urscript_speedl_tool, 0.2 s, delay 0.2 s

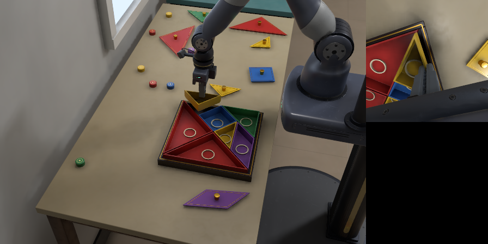R 51 984 1197, -1 100 -2, 25 2 97, 3. Base. Camera 1075, -1 68 73, 100 2 0

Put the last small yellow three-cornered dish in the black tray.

speedl(in_tool([-0.002, 0.004, 0.071, 0.00, 0.00, 0.00]), a=5)
rq_move(255)
set_base([0.000, 0.000, 0.00])
